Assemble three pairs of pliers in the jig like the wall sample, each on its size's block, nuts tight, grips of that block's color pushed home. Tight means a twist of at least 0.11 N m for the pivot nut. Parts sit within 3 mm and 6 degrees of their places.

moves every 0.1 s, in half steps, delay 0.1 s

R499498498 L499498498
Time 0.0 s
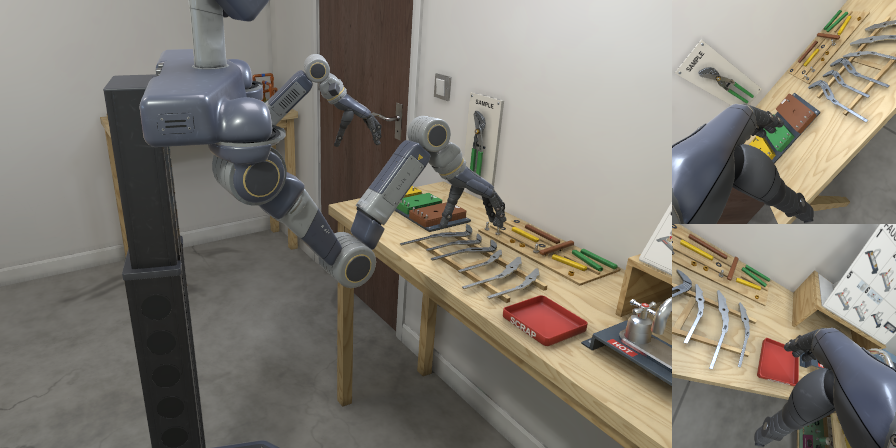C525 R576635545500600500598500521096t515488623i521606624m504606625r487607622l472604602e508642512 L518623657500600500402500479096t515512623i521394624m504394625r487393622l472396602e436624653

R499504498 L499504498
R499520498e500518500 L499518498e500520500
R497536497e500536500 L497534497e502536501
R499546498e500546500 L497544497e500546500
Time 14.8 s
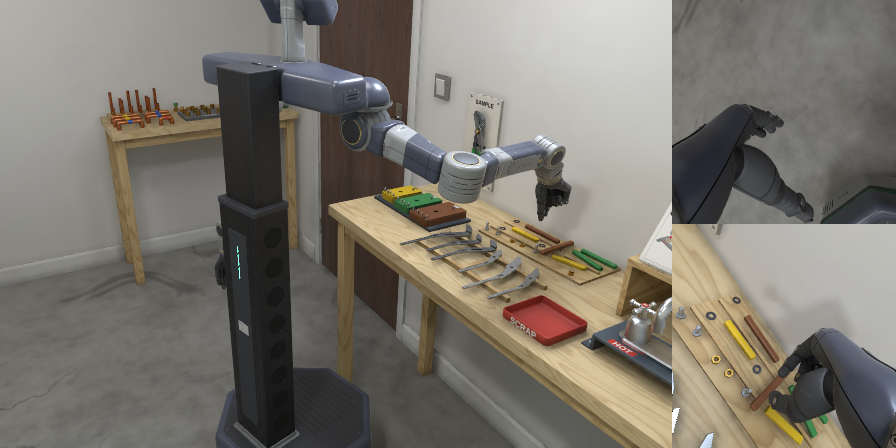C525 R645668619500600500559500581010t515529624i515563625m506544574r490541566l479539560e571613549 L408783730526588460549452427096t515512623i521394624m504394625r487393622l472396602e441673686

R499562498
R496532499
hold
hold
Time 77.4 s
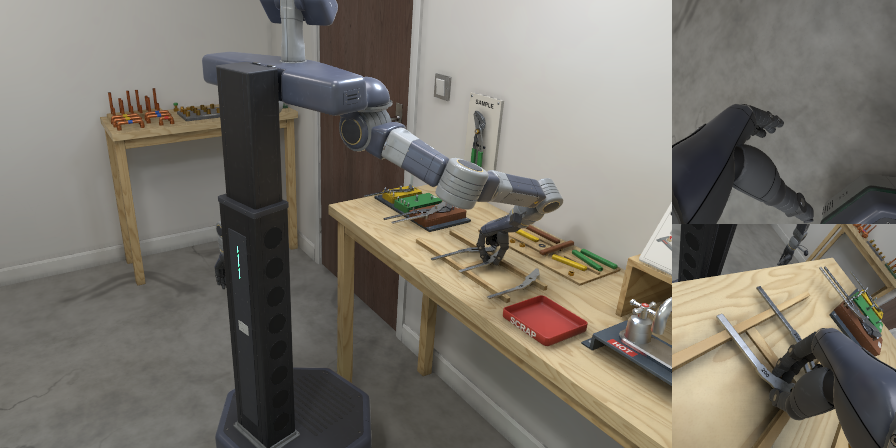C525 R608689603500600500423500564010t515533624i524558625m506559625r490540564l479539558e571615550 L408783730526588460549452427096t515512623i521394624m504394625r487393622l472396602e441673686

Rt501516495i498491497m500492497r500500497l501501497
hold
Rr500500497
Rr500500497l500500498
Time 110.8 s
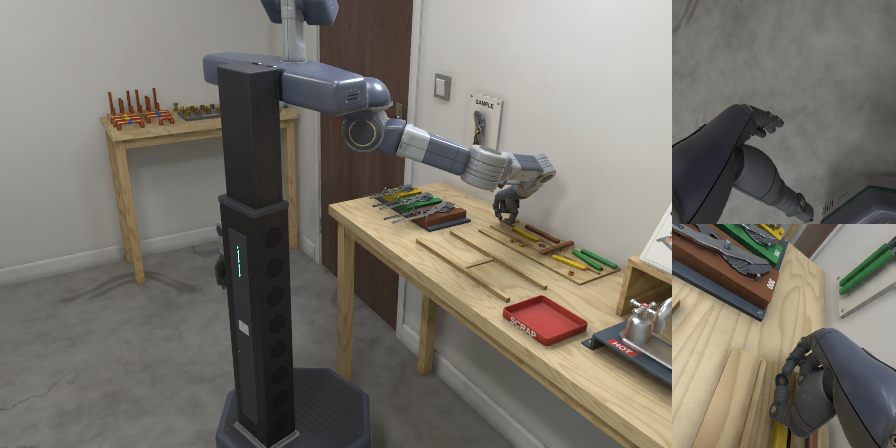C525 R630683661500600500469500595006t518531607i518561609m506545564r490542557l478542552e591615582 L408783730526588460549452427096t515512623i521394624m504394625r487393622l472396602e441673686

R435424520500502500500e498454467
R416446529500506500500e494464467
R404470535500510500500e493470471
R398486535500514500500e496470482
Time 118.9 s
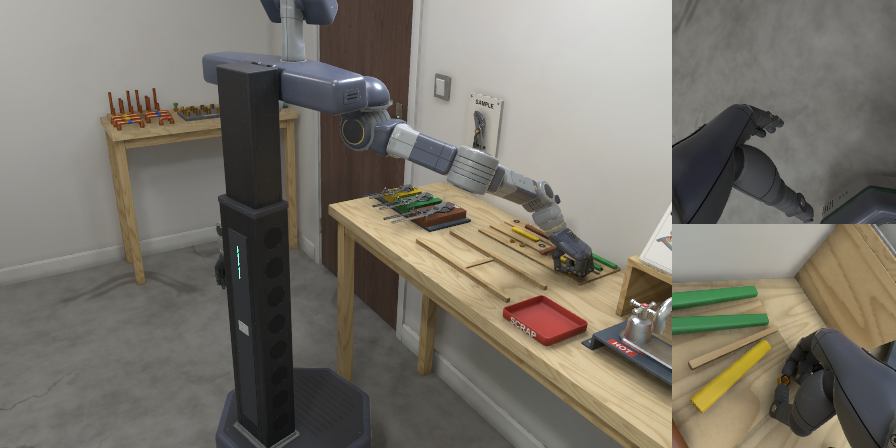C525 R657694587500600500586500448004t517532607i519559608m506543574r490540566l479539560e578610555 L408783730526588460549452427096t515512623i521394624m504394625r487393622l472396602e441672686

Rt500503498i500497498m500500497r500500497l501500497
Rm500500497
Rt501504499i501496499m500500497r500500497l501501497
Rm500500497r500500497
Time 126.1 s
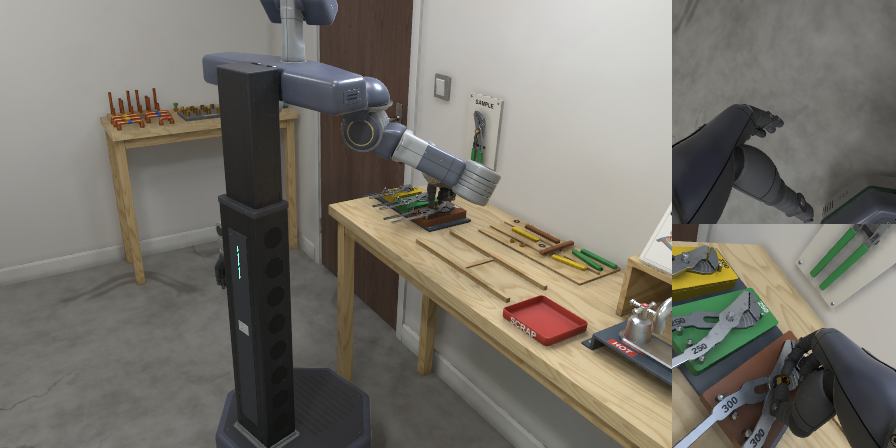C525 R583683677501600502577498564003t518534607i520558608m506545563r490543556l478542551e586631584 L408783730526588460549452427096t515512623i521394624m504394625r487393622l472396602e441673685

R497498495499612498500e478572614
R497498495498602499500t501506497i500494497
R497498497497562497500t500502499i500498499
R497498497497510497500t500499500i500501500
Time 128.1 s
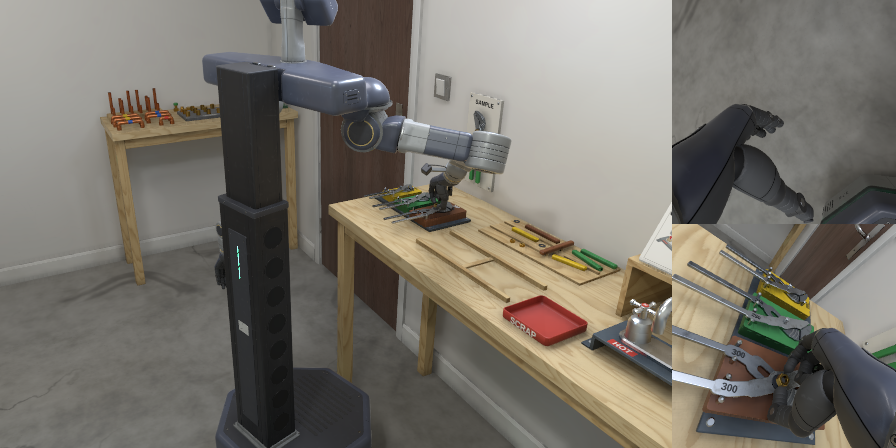C525 R583683678499600504461496592010t518529607i517565608m506544574r490540566l478539559e591612579 L408783730526588460549452427096t515512623i521394624m504394625r487393622l472396602e441673686

R498500499498428499500
R496500501500404500500
R496500501500392500500e517508602
R494500498500390500500t500504500i501496500
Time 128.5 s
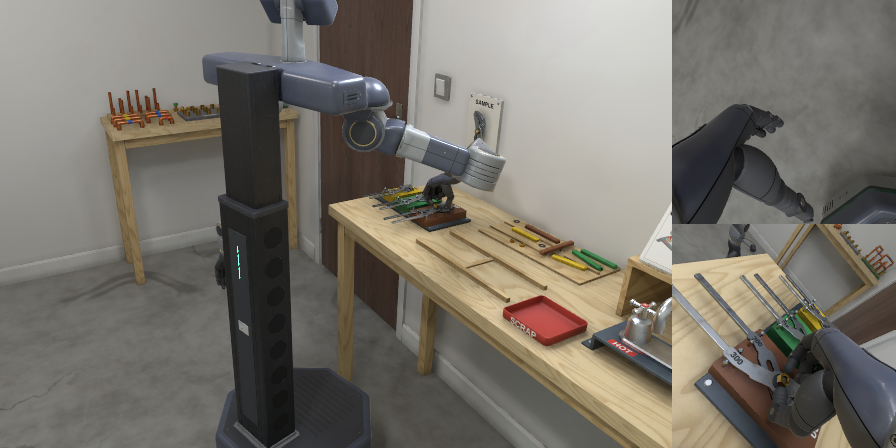C525 R582683678497600502416496554010t518529607i517565608m506544574r490540566l478539559e592620593 L408783730526588460549452427096t515512623i521394624m504394625r487393622l472396602e441673686

R496498499500390500500t500505500i501494500e508482620
R495498497500394500500
R497496497501430498500i500494500
R499498498499472498500t500498499i500499499
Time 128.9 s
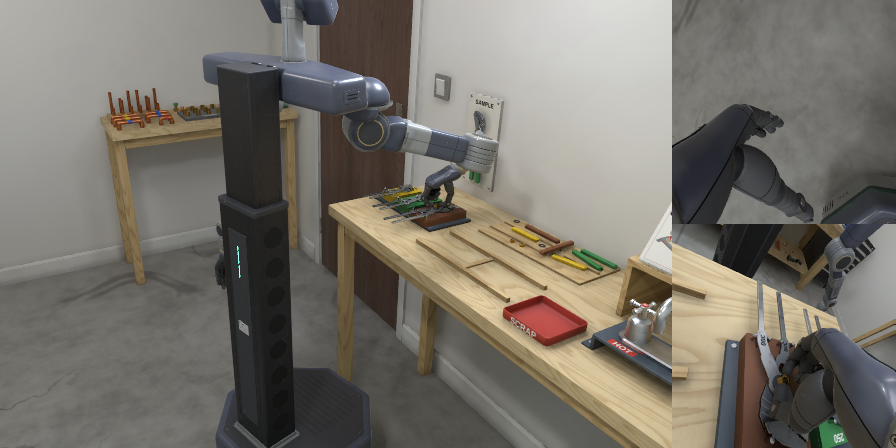C525 R581683678495600500401495487004t518533607i518559609m506544574r490540566l478539559e593617614 L408783730526588460549452427096t515512623i521394624m504394625r487393622l472396602e441673686

Rt500502497i501496497m500500499r500500499l501500499
Rt500505496i501494496m500500497r500500497l501500497
Rt500507496
Rt500507497i501493497m500500497r500500497
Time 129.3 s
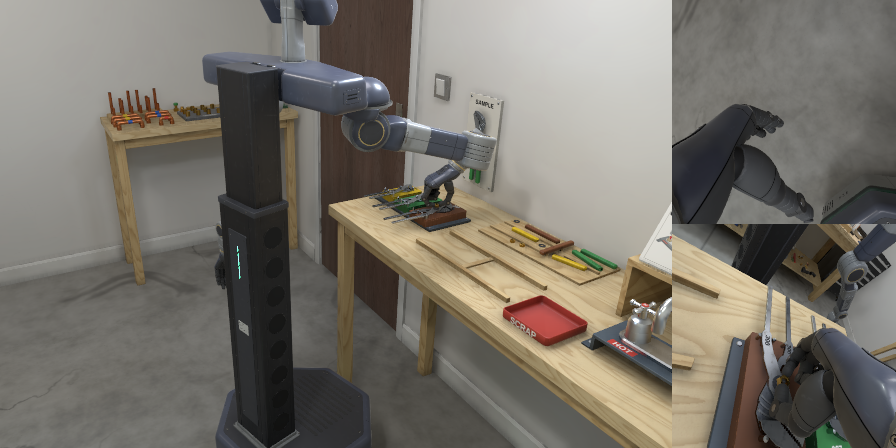C525 R581683678496600499401496484003t518533606i518558607m506544572r490540563l479539557e593617615 L408783730526588460549452427096t515512623i521394624m504394625r487393622l472396602e441673686

Rt500507497i501492497m500500497r500500497l501500497
Rm500500497
R501500498500522500500m500500497r500500497e503498480
R501502498500564500500m500500497r500500497l500500498
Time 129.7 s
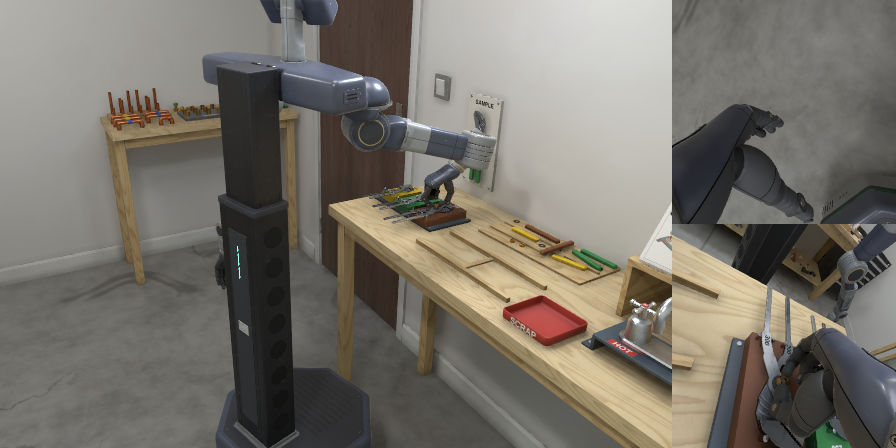C525 R581683678496600499401496491003t518533606i518558608m507544568r490540560l480539554e593616613 L408783730526588460549452428096t515512623i521394624m504394625r487393622l472396602e441673686

R503502497501596498500e503516395
R503502497502608501500m500500497r500501498l500501498
R503502497502610501500e487508385
R503502497500610500500
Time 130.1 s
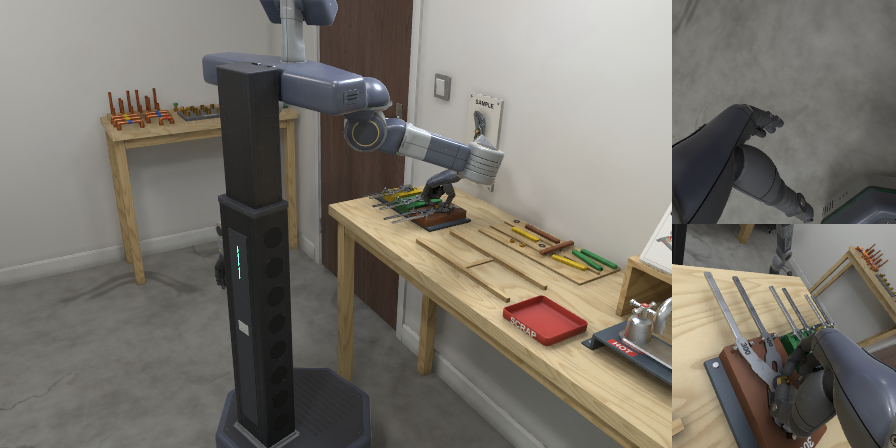C525 R582683678497600502421496561003t517533606i518558608m507544565r491540558l479540552e592619590 L408783730526588460549452427096t515512623i521394624m504394625r487393622l472396602e441673685

R503502497500602500500m500501498r499501499l500501499e485482417
R503502497502582499500e494460445
R503502497502564499500
R501502496500558500500t501507497r500501499l500501499
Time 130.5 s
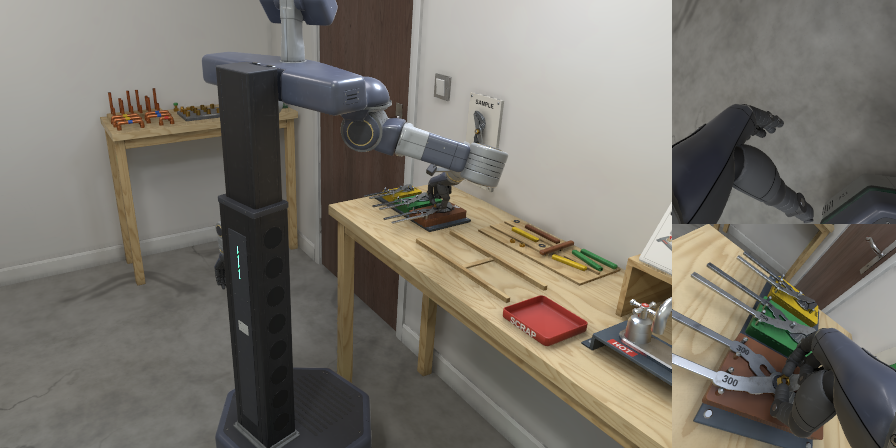C525 R582683678499600504473496596003t518533606i518558608m507545563r490541557l479541551e590612578 L408783730526588460549452427096t515512623i521394624m504394625r487393622l472396602e441673686

R499502496500556500500e499480487
R499502496500556500500e488528482
R499502496500556500500
R499502496500558500500
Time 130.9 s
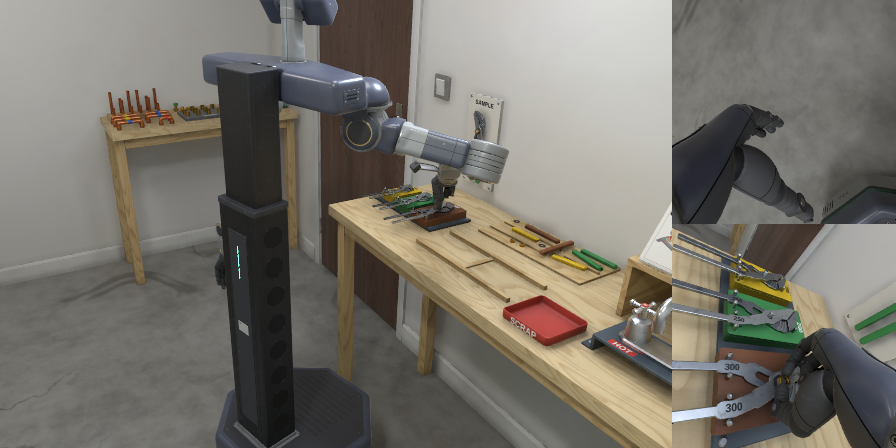C525 R582683678500600504514496599003t518534606i518558608m507545563r490542556l478542551e588614574 L408783730526588460549452427096t515512623i521394624m504394625r487393622l472396602e441673686

R499504496498570499500
R499502496499590498500
R501502496501604498500
R501502496501610498500e470596589
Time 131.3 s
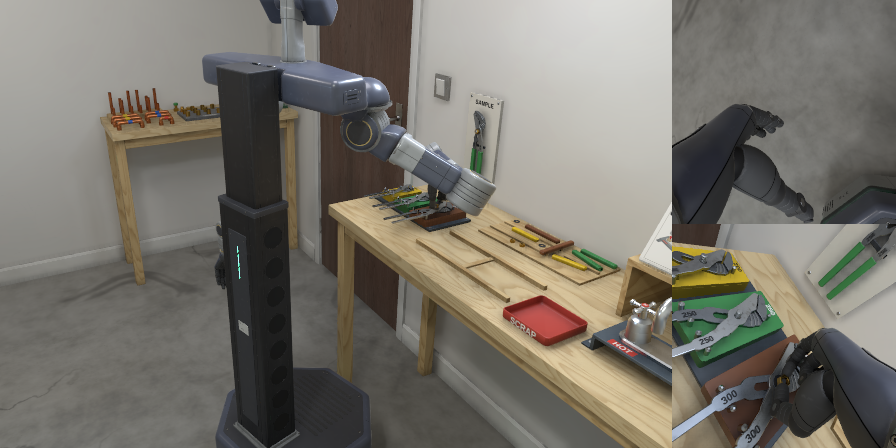C525 R583683678502600503569496572003t518533606i518558608m507545563r490542556l478542551e581637580 L408783730526588460549452427096t515512623i521394624m504394625r487393622l472396602e441673685

R499502496498612499500e483564613
R499502496498612499500r500501500e484548624
R497502495499584498500t501503499i501496498
R497500495499538498500t501500500i500501500r500499500
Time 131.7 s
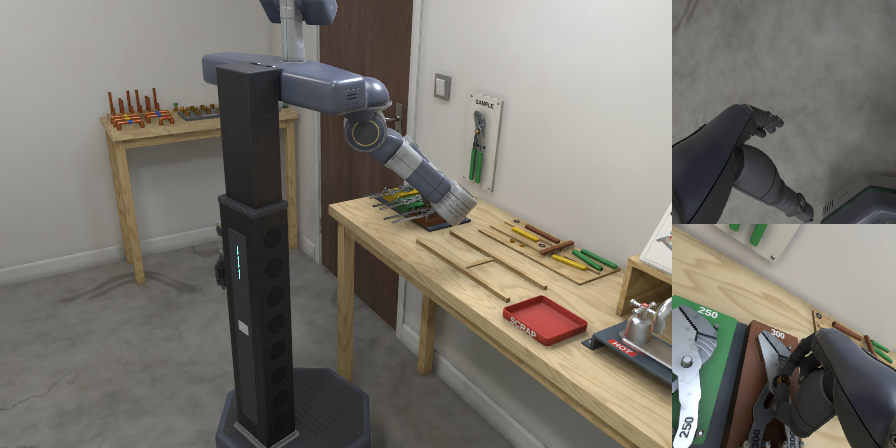C525 R582683677504600501600496506003t518533606i518558608m507545563r490543556l478542551e577648602 L408783730526588460549452427096t515512623i521394624m504394625r487393622l472396602e441673685

R499500496498510499500t500498500i500502500r500499500
Rt500496500i500503500
Rt499495501i499504500
Rt499496500
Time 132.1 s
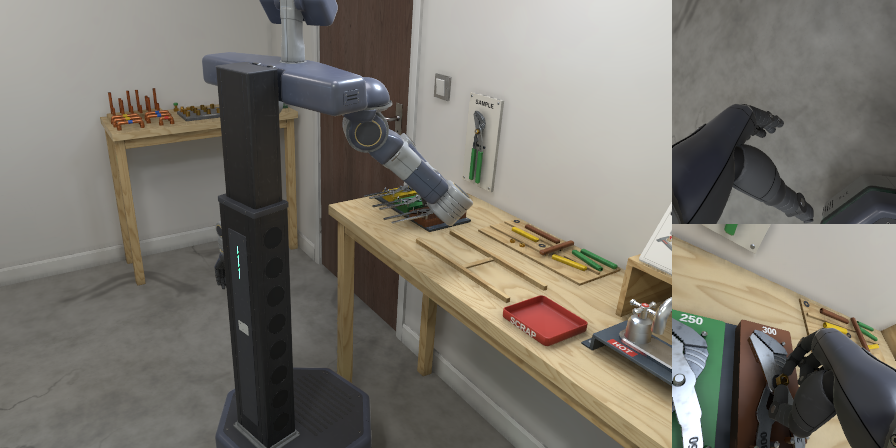C525 R582683677504600500600496501010t518529607i518562608m507545563r490542556l478542551e577648603 L408783730526588460549452427096t515512623i521394624m504394625r487393622l472396602e441673685

Rt500499500i500503500m500499505r500499502l500500503
Rt500501499i500502499m500498507r500499506l500499503
R501500498500472500500m500499508r500499505l501498506
R502498501500428500500t500501500m500500506l500499503e523466421
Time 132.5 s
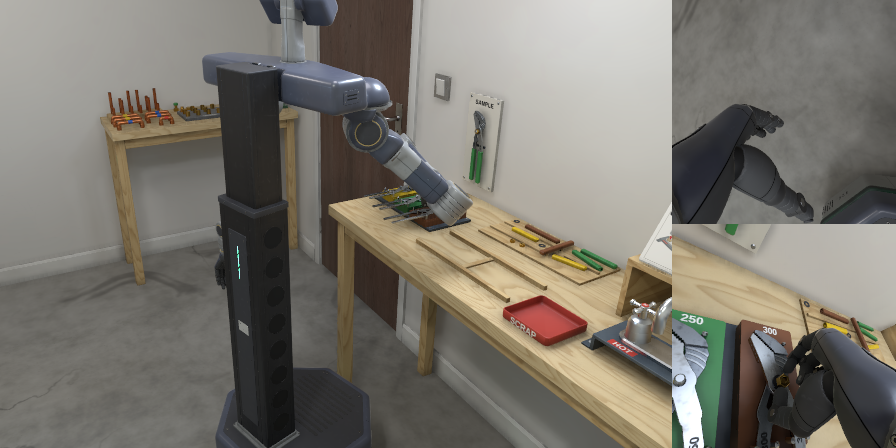C525 R582683677504600500599496509010t517529606i518564608m507543569r490540561l478540554e577648601 L408783730526588460549452428096t515512623i521394624m504394625r487393622l472396602e441673685

R502498499500400500500m500500504r500500502l501498503
R501498498502392501500m500500503r500500502l500499503e526426387
R499500498502390501500
R498500499499390502500r500500502
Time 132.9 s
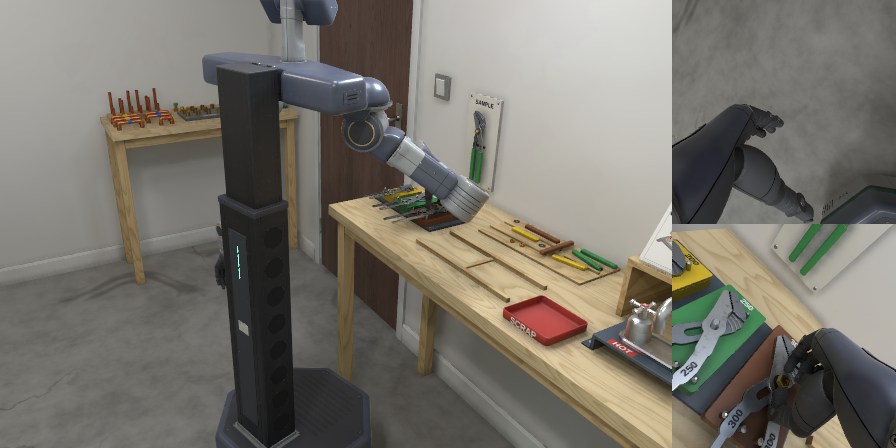C525 R583684677503600502564497577010t517529606i518565608m507543574r490540563l479539558e583633579 L408783730526588460549452427096t515512623i521394624m504394625r487393622l472396602e441673686

R500498500501406502500r500500502l500500501e534384464
R501494502504432501500r500500502
R499496502502446501500
R498498499502450501500
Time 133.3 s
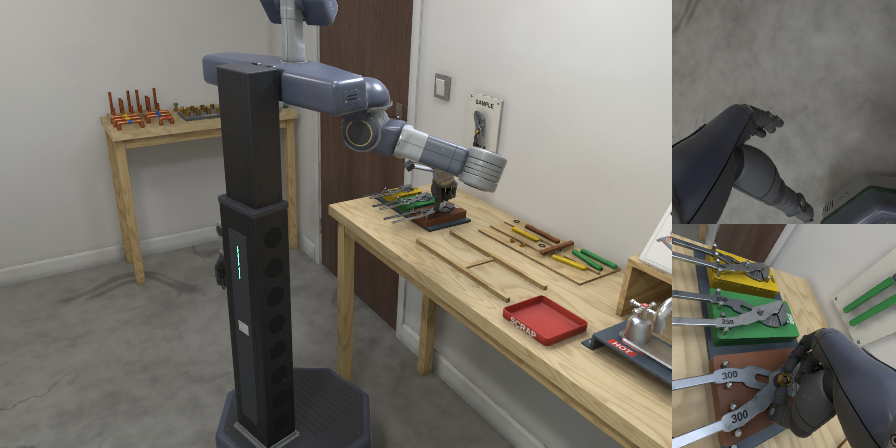C525 R582684678501600503513497599010t517529606i518565608m507543574r490540565l478539559e590611576 L408783730526588460549452427096t515512623i521394624m504394625r487393622l472396602e441673685

R502498501502450501500
R502498501500450500500e503502511
R498498501500450500500e492556500
R496498501502448501500e485580500
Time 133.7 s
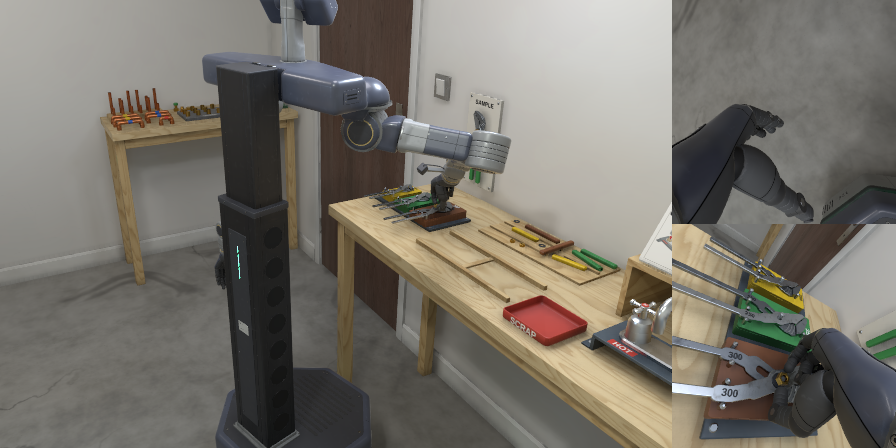C525 R583683678500600503476497597010t517529606i518565608m507543574r490540565l478539559e590611578 L408783730526588460549452427096t515512623i521394624m504394625r487393622l472396602e441673686

R496498499502442501500e485580517
R496500499500422500500
R496500499500402500500
R496500501500392500500
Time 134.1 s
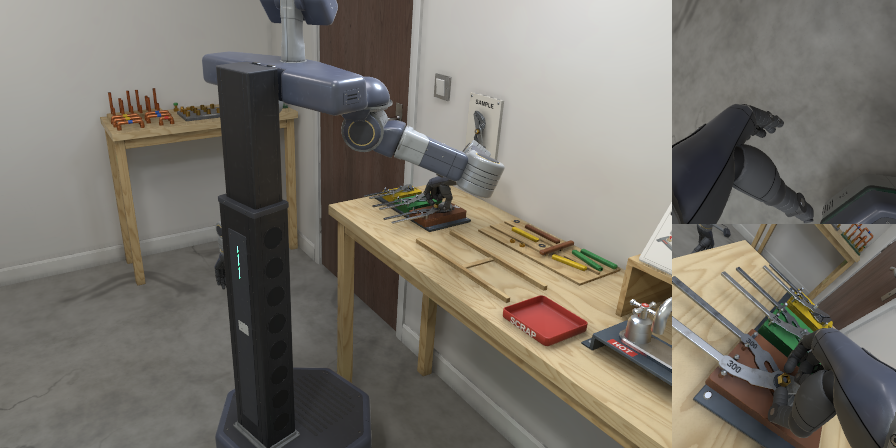C525 R582683678497600503428496569010t517529606i518565608m507543574r490540565l478539559e590622587 L408783730526588460549452427096t515512623i521394624m504394625r487393622l472396602e441673686

R496498501500390500500t500505500i500495500e517486614
R496498499500390500500
R497498497501402498500e502476608
R497498497499442498500i501495500
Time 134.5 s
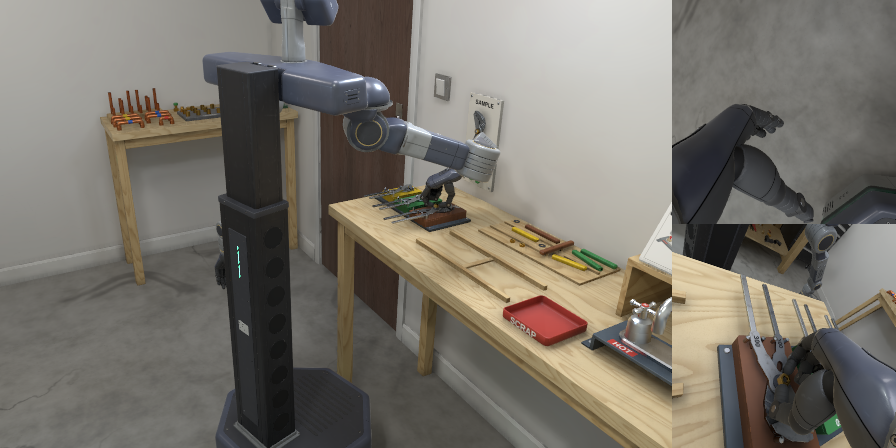C525 R582683678496600500400496492004t518533607i518560608m507543574r490540566l478539559e593619611 L408783730526588460549452427096t515512623i521394624m504394625r487393622l472396602e441673686

R499498498499480498500t500497500i501495500
Rt500498499i500499499
R501500496500500500500t500502498i500498498m500500499r500500499
Rt501507497i501497497m500500497r500500497l501501498
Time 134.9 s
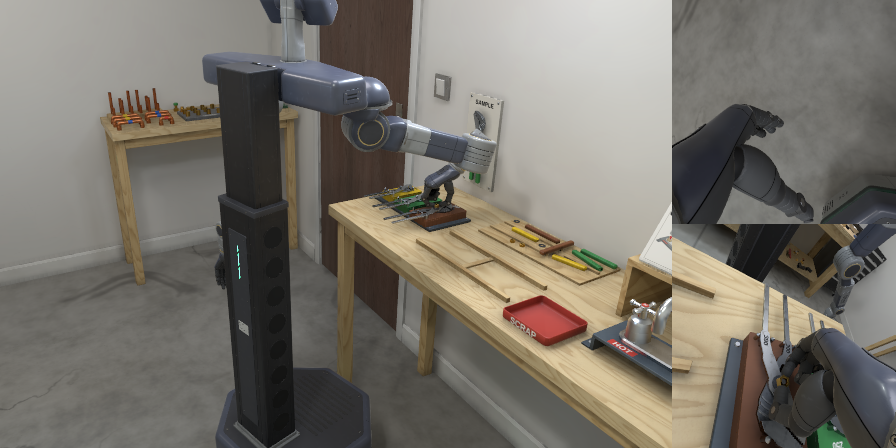C525 R582683678496600500401496488005t517531606i518559607m507543574r490540565l478539559e592618614 L408783730526588460549452427096t515512623i521394624m504394625r487393622l472396602e441673686

Rt501507497i501494497
Rm500500497r500500497l501501497
Rt500507498i501492497m500500497r500500497
Rt500507497m500500497l500500498
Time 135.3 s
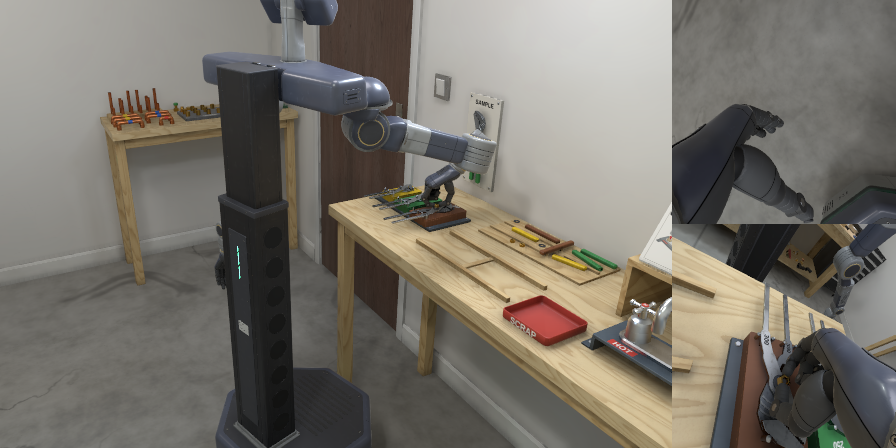C525 R582683678496600500401496488003t518533606i518559607m507543570r490540562l479540556e592618614 L408783730526588460549452427096t515512623i521394624m504394625r487393622l472396602e441673686

R499500496m500500497r500500497l500500498
Rm500500497l500500498
Ri502492496m500500497r500501497l500501498
hold
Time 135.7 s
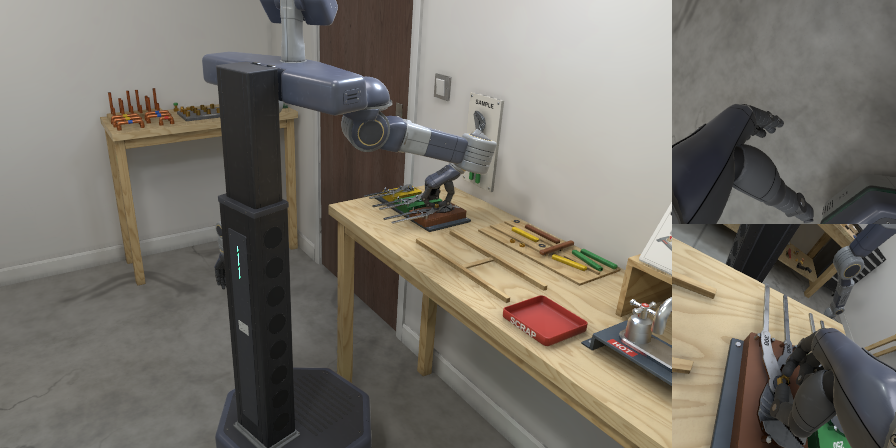C525 R582683678496600500401496488003t518534606i518558608m507543566r491540559l479540554e592618613 L408783730526588460549452427096t515512623i521394624m504394625r487393622l472396602e441673686

Rm500500497l500501498
Rm500501498r499501498
hold
R501500498500528500500
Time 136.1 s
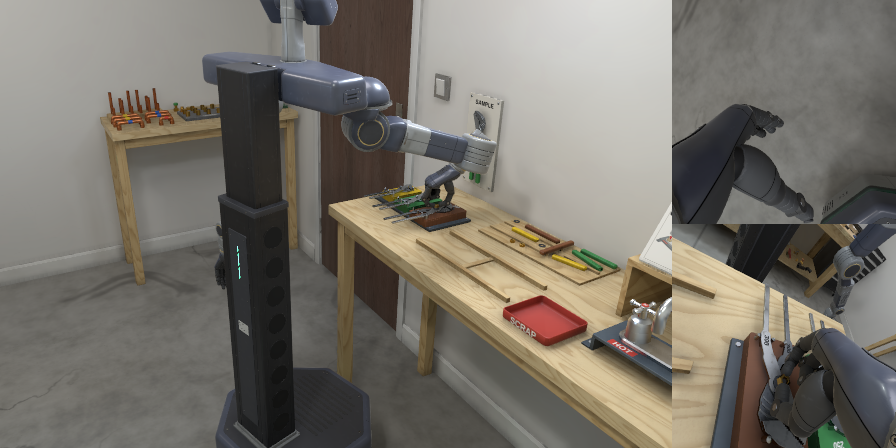C525 R582683678496600500401496488003t517534606i519558608m507544564r490542556l478541552e592618613 L408783730526588460549452427096t515512623i521394624m504394625r487393622l472396602e441673686

R502502499500572500500e501516424
R503502497501600498500m500501499r500502499l500501499
R503502495501610498500e487522383
R503502497502610501500e480514387
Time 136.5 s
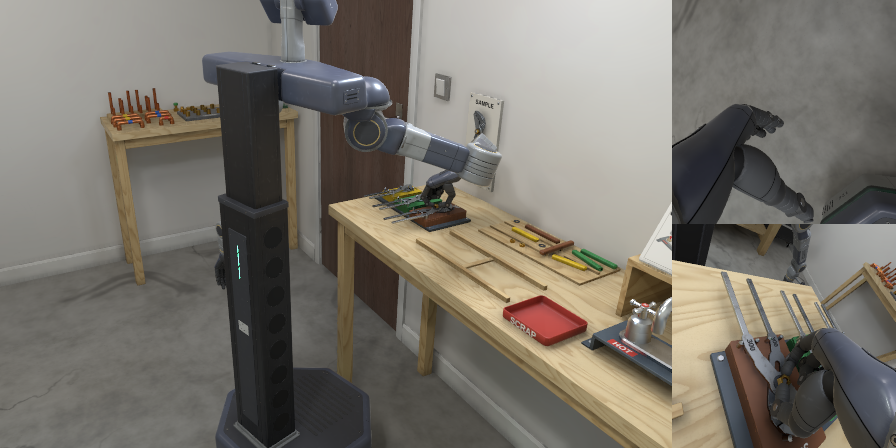C525 R582683678497600502420497559003t517534606i519559608m507545563r490543556l478542551e591622594 L408783730526588460549452427096t515512623i521394624m504394625r487393622l472396602e441673686

R503502497502608501500
R503502495500600500500e482486419
R503502495500586500500
R503502495500576500500e490486460
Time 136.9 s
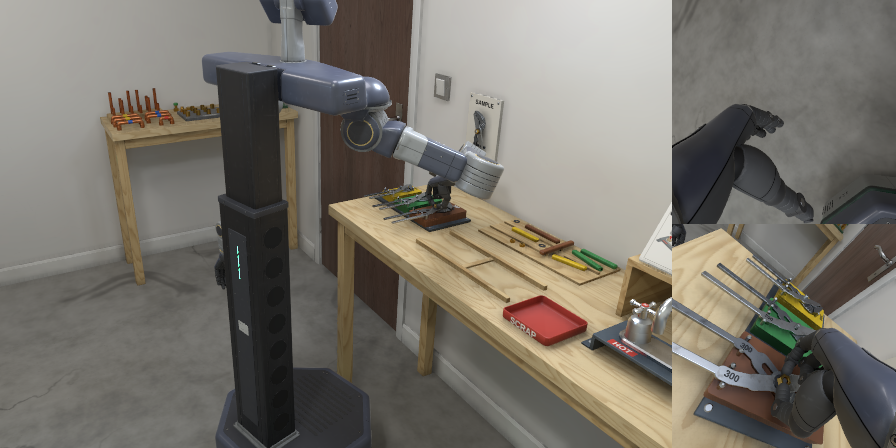C525 R582683678499600503476497597003t517534606i519559608m507545563r490543555l478542551e588620577 L408783730526588460549452427096t515512623i521394624m504394625r487393622l472396602e441673686

R499502496500572500500t502506498e474536466
R499502496501572498500e461572475
R502502494501574498500
R502502494500582500500
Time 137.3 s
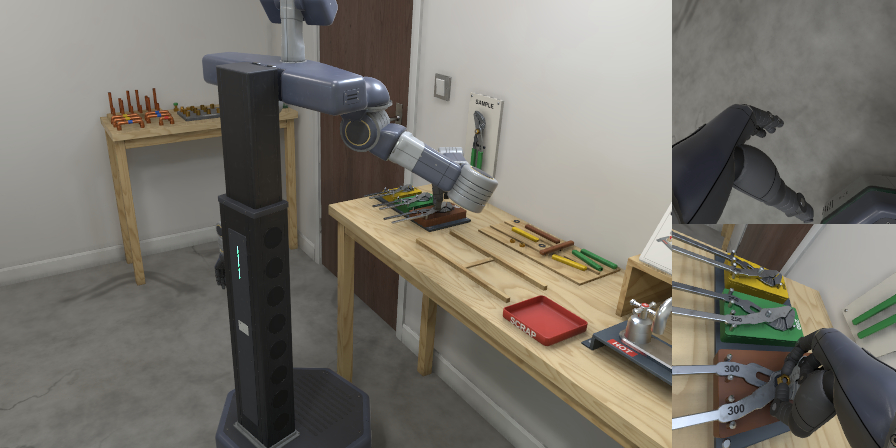C525 R583683678501600503530497595003t518534606i519559608m507545563r490543555l478542551e581631572 L408783730526588460549452427096t515512623i521394624m504394625r487393622l472396602e441673686

R501502496500594500500
R501502496501604498500
R499502496501610498500
R499502496498612499500e470564612
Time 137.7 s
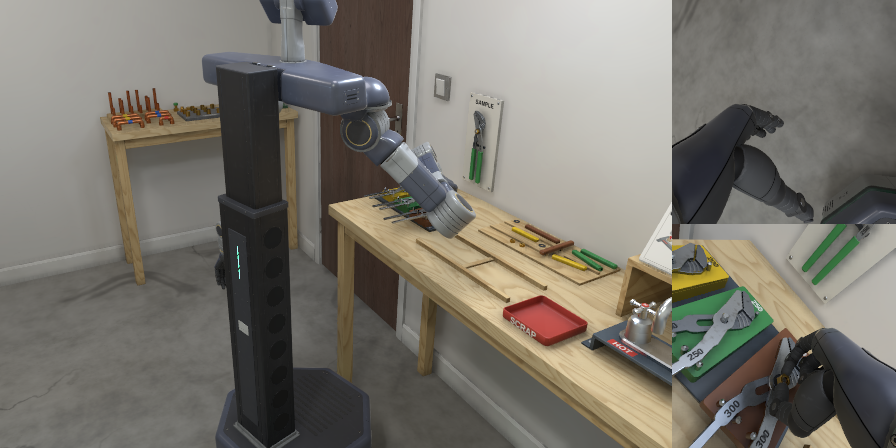C525 R583683677503600503588496548003t518534606i519558608m507545563r490543555l478542551e571651584 L408783730526588460549452427096t515512623i521394624m504394625r487393622l472396602e441673686

R499502496498612499500
R499502496499590498500t500504499i500495498
R499502496499548498500t500501500i500499500
Rt500499500i500502500
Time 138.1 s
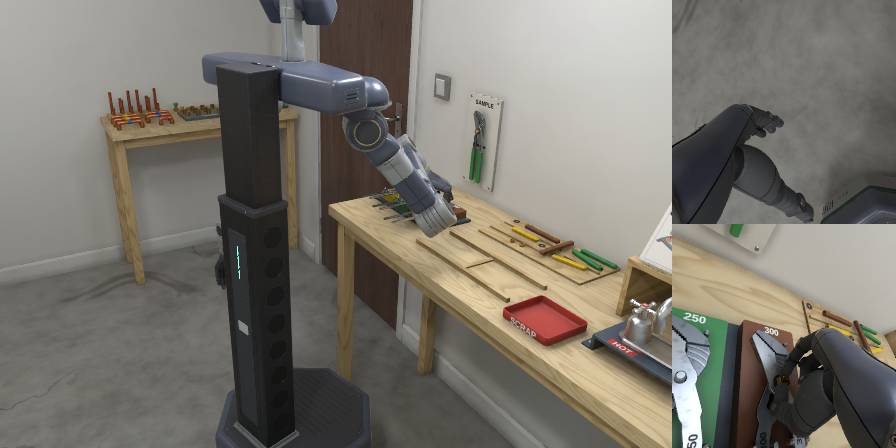C525 R582683677504600500600496499004t518533606i519558608m507545563r490543555l478542551e567657603 L408783730526588460549452427096t515512623i521394624m504394625r487393622l472396602e441673686

Rt500497500i500503500
R501500496t500496500i500504500
Rt500496500i500504500
hold
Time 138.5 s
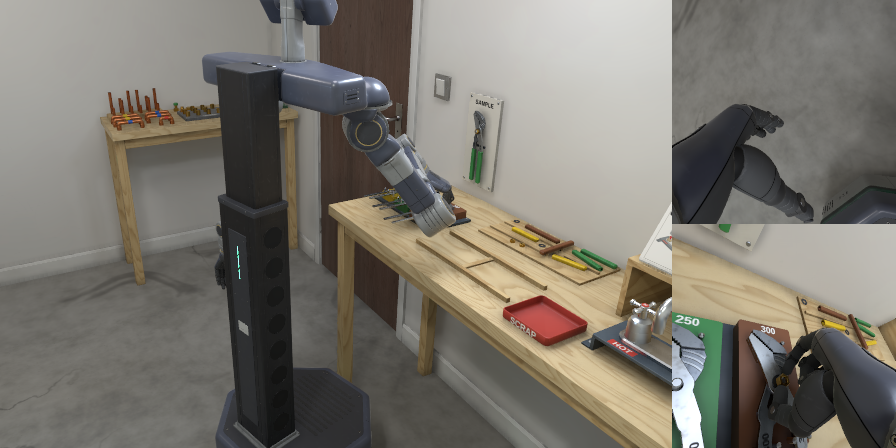C525 R583684677504600500600496498010t518529606i519562608m507545563r490543555l478542551e567657604 L408783730526588460549452427096t515512623i521394624m504394625r487393622l472396602e441673686

Rt500500499i499502500m500499503r500498502l500499502
R499498498500480500500t500501500m500498507r500499504l500499503e510492478
R501498498500436500500m500498507r500498507l501498506
R502498499500402500500m500499507l501499503e520470394
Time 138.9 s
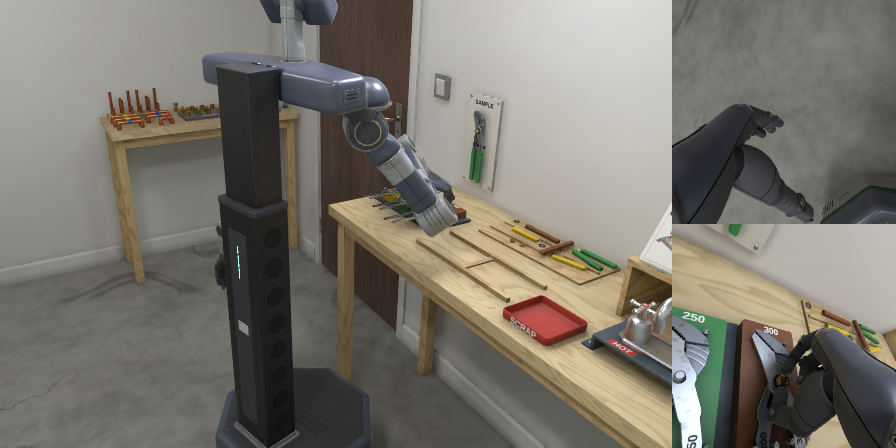C525 R583684677504600500598496519010t518529606i518564608m507543569r490542559l478541554e569656597 L408783730526588460549452428096t515512623i521394624m504394625r487393622l472396602e441673686

R501498498500392500500t499500500i499500500m500500505l501498504
R498500499501390502500r500500502l501499503e532432395
R498500501501392502500r500500502
R500498500502398501500r500500502l500500502
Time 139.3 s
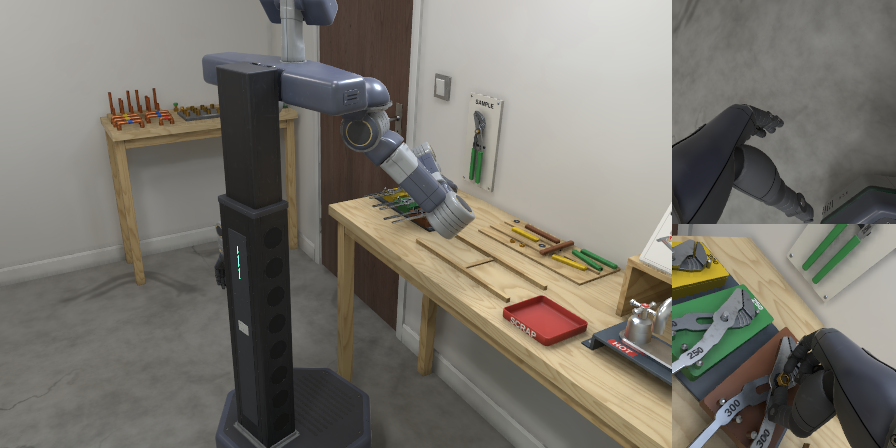C525 R583684677502600502554497584010t517529606i518564608m507543573r490541564l479539558e575642576 L408783730526588460549452427096t515512623i521394624m504394625r487393622l472396602e441673686

R500496500502412501500m500500501r500500502
R500496500502422501500
R499498502502426501500r500499501
R501498502502428501500
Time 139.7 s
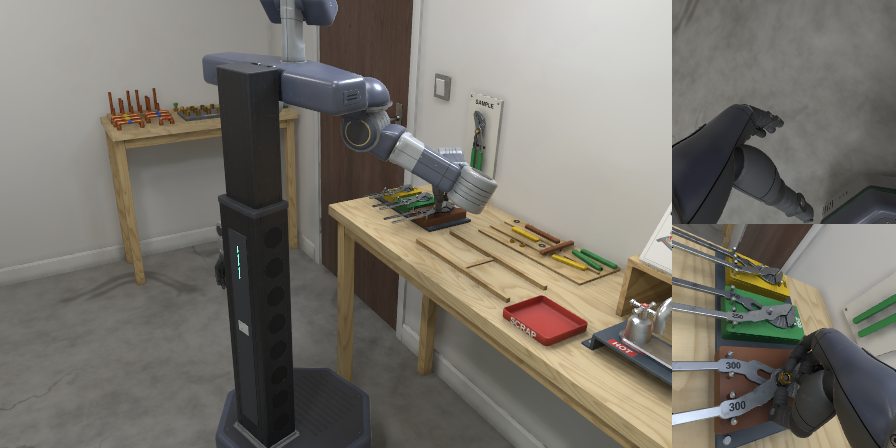C525 R583684677501600503495497600010t517529606i517564608m507543574r490541566l479539559e585624573 L408783730526588460549452427096t515512623i521394624m504394625r487393622l472396602e441673686

R499496504501428502500
R497496503501420502500
R496498501502406501500
R496500501502394501500e525498593
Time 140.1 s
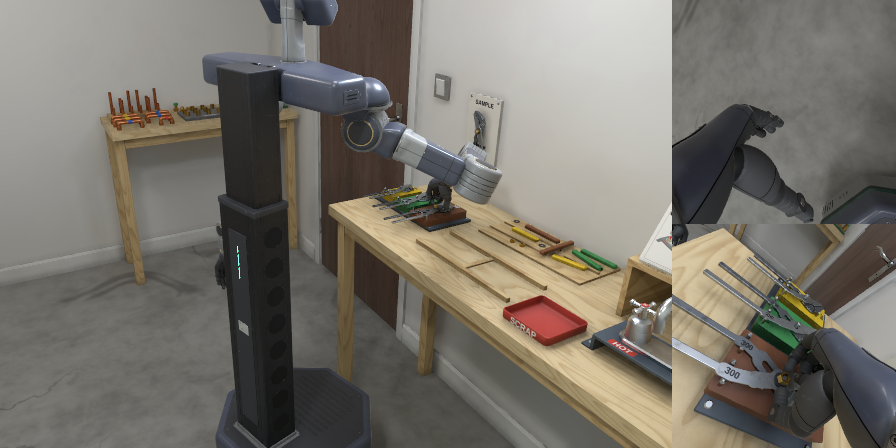C525 R583684678497600503432496573010t517529606i517564608m507543574r490540566l479539559e588625583 L408783730526588460549452427096t515512623i521394624m504394625r487393622l472396602e441673685

R494498500500390500500
R496498501500390500500t500505500i501494500e519476617
R494498498500390500500
R497498497500406500500
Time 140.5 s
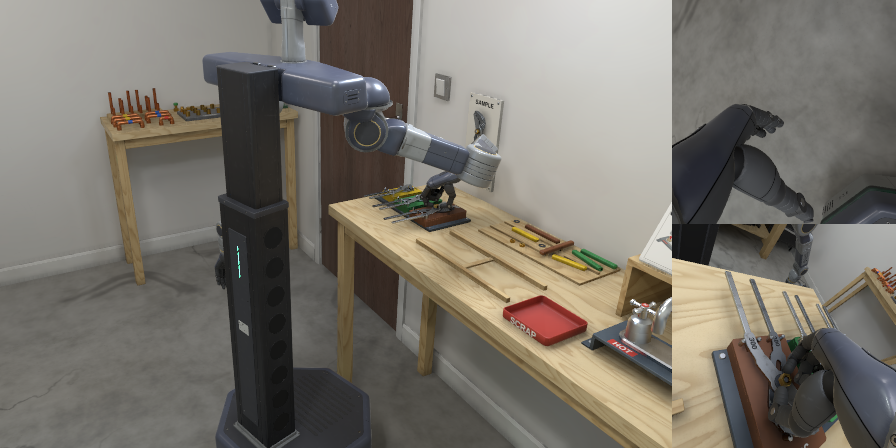C525 R582684678496600501401496509004t517532606i518560608m507543574r490540566l479539559e592621607 L408783730526588460549452427096t515512623i521394624m504394625r487393622l472396602e441673685

R497498497500448500500t500501500i500497499
Rt500500499i500497498
Rt501503498i501495497m500500497r500500497l500500498
R501500498t501506496i502493496l501500497
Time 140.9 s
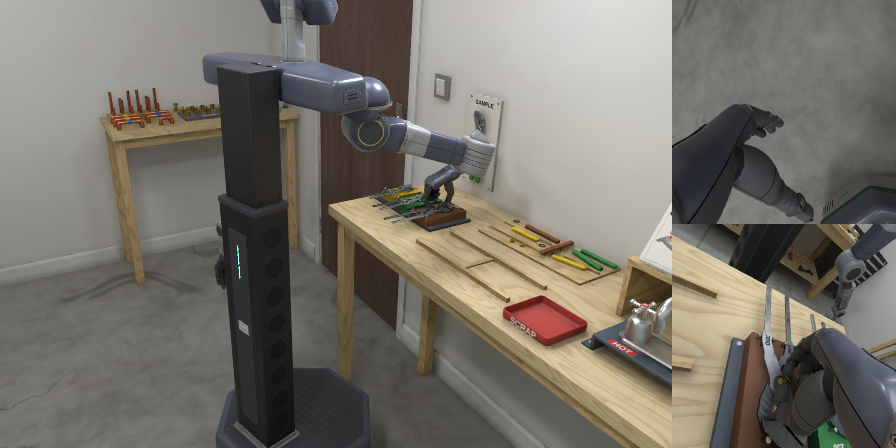C525 R581683678495600500401495486003t518533606i518558608m507543573r490540564l478539558e592620614 L408783730526588460549452427096t515512623i521394624m504394625r487393622l472396602e441673685

Ri501494497m500500497r500500497
Rt500507497i501492497m500500497r500500497l501501497
Rt500507497m500500497r500500497
Rm500500497l500500498
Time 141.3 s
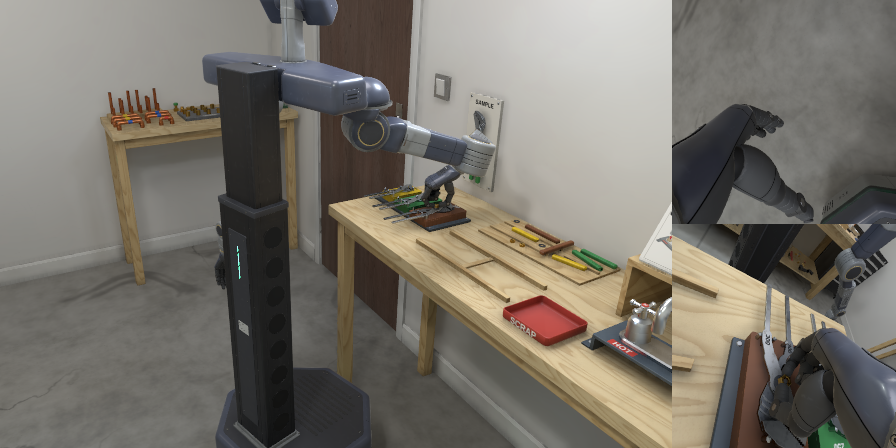C525 R582683678496600500401496487002t518533606i518558608m507543569r490540561l479540555e592620614 L408783730526588460549452427096t515512623i521394624m504394625r487393622l472396602e441673685

R501500498501516498500m500500497r500500497l500500498e504496486
R501500498501558498500
R503500497500594500500m500500497r500501497l500501498e499522401
R503500497500608500500
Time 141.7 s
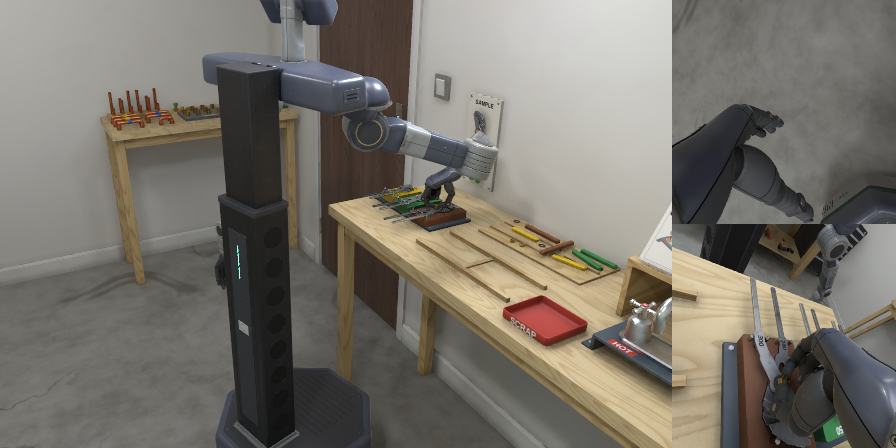C525 R582683678496600501403496525002t518534606i518558608m507543566r490540558l479540553e592622602 L408783730526588460549452427096t515512623i521394624m504394625r487393622l472396602e441673686

R503502497500610500500e481520385
R505502497502612501500i502492496m500501498r499501499l500501499
R505502497500606500500e477496407
R503500495501592498500
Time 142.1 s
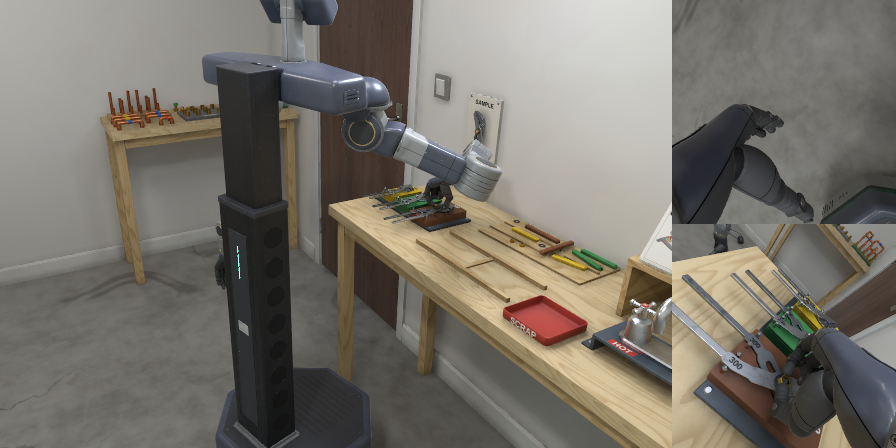C525 R582684678498600503451497587003t518534606i519558608m507544564r490541557l478541552e588624580 L408783730526588460549452427096t515512623i521394624m504394625r487393622l472396602e441673686

R502502494501580498500m500501499r500501499l500501499e486490453
R499502496502576501500e470534463
R500502494500576500500e457570476
R502502494500576500500
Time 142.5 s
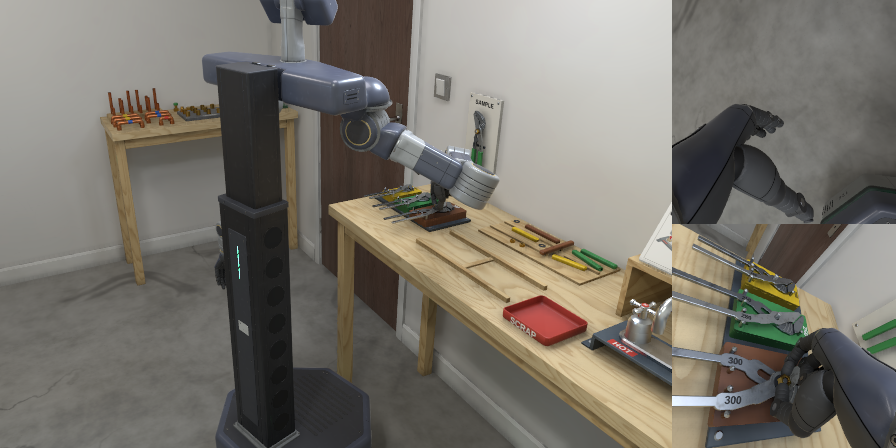C525 R582684678500600504507496600003t518534606i519559608m507545563r490542556l478542551e582630572 L408783730526588460549452427096t515512623i521394624m504394625r487393622l472396602e441673686

R501502496500582500500
R501502496499594498500
R502500494499604498500
R502500494501610498500e458582590
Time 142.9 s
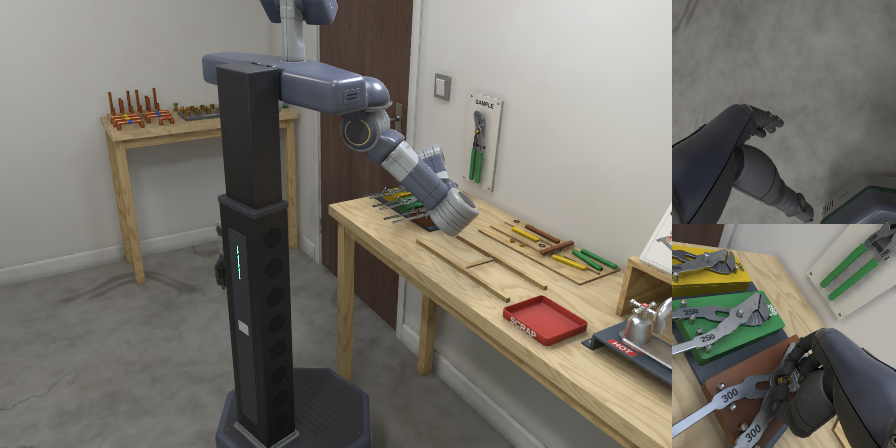C525 R583684677502600503568496573003t518534606i519558608m507545563r490542556l478542551e571648579 L408783730526588460549452427096t515512623i521394624m504394625r487393622l472396602e441673686

R499500496500612500500
R499500496498610499500e477542620
R497502495498588499500t500504498i500495497
R499500496498546499500t500501500i500499500
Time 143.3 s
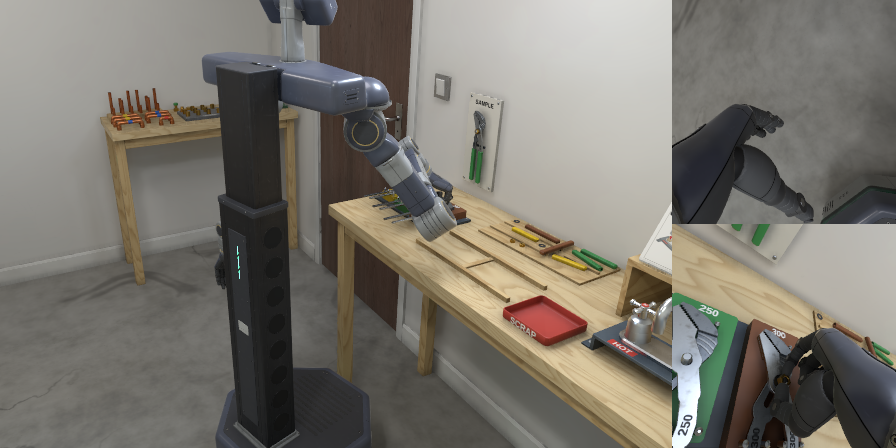C525 R582684677504600500600496502003t518534606i519559608m507545563r490542556l478542551e566658602 L408783730526588460549452427096t515512623i521394624m504394625r487393622l472396602e441673686

R499500496500514500500t500499500i500501500
Rt500497500i500503500
Rt500495501i500504500
Rt500496500i500504500
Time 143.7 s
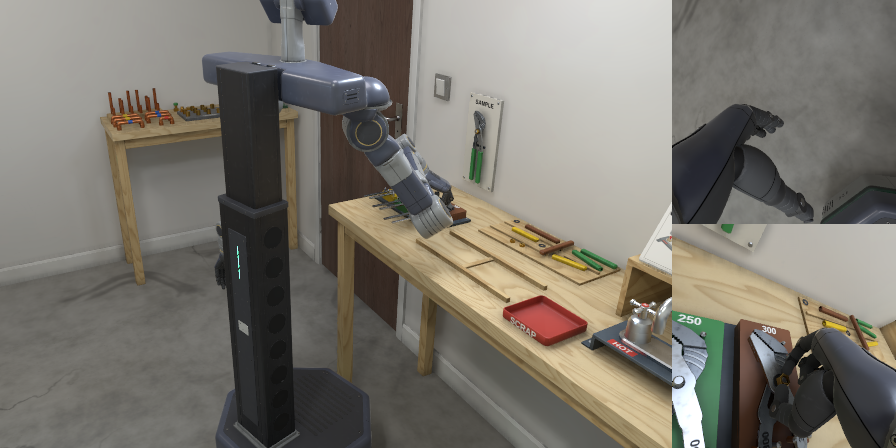C525 R582684677504600500600496499007t518531606i519561608m507545563r490542556l478542551e565659603 L408783730526588460549452427096t515512623i521394624m504394625r487393622l472396602e441673686

Ri500503500m500500501
Rt500500499i499502499m500499505r500498503l500500503
R501498498500478500500t500501500m500498507r500498506l500499504
R502498499500436500500m500498508r500499505l501497506e512486431
